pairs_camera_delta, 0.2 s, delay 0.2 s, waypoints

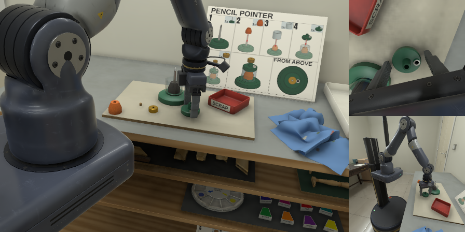R 49 -26 942, -6 88 47, 19 47 -86, 72. Base. Camera 451, 5 -88 -47

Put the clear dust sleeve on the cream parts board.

position x=+2 y=-32 z=-17 rotation rx=-0.1 ry=-0.1 rz=+0.2 | base forward=+0 left=+0 turn_left=+0.0
